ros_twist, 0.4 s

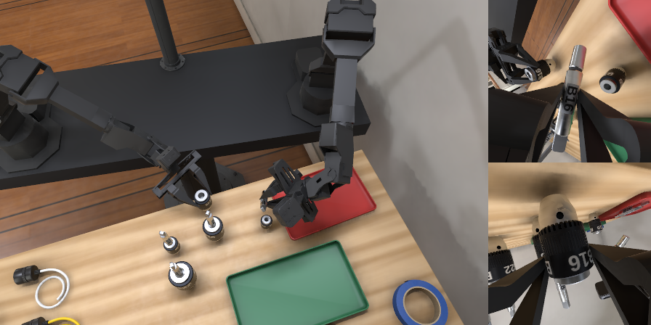R 376 66 72, 72 62 -32, -64 76 3, 42. L 429 218 115, -16 -68 -72, 69 45 -57, 16. Camera 737 149 865, -49 4 -87, 15 99 -4

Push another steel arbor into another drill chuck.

right_twist: {linear: {x: -0.002, y: -0.020, z: -0.023}, angular: {x: -0.04, y: -0.01, z: 0.18}}
right_gripper: {position: 0.038}
left_twist: {linear: {x: -0.056, y: -0.201, z: 0.067}, angular: {x: -0.75, y: -1.27, z: -0.60}}
left_gripper: {position: 0.012}
